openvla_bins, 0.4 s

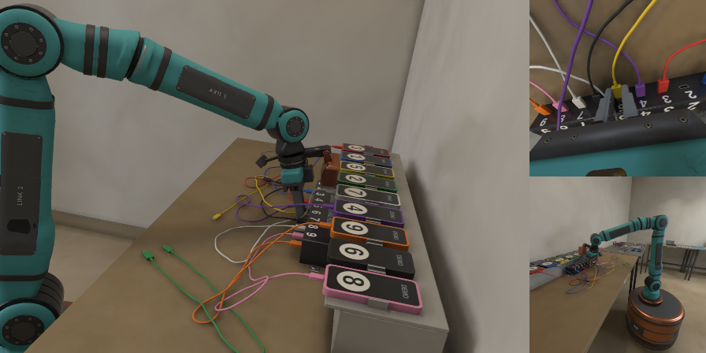R 90 84 1079, 17 93 32, 20 -35 91, 15. Camera 513, 10 -92 -37

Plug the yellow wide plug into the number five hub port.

135 129 127 128 128 128 0
